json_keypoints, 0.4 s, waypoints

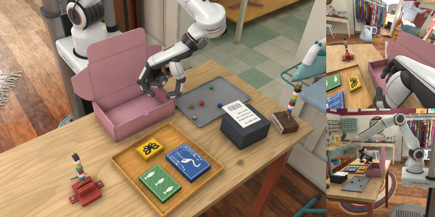R 565 11 130, 25 -26 -93, -72 -70 0, 17, tips 24 39 155, 24 94 157, 9 61 105, -14 57 93, -30 55 84. Base. Camera 1176 -416 782, -59 43 -68, 58 81 0
{"arm": {"points": [534.6, 43.1, 242.1, 578.3, 24.5, 130.3, 551.4, -1.6, 130.4], "thumb": [24.0, 39.1, 154.9], "index": [24.2, 94.2, 156.5], "middle": [9.2, 61.5, 105.4], "ring": [-13.8, 56.9, 93.4], "little": [-30.4, 55.3, 84.3]}, "base": [0.0, 0.0, 0.000]}

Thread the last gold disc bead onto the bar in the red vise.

{"arm": {"points": [527.8, 180.2, 188.1, 566.5, 156.2, 75.5, 535.1, 135.3, 75.5], "thumb": [24.0, 38.4, 154.9], "index": [24.2, 94.1, 156.4], "middle": [9.2, 61.6, 105.6], "ring": [-13.8, 56.8, 93.3], "little": [-30.1, 55.3, 84.3]}, "base": [-0.1, 0.1, 0.000]}
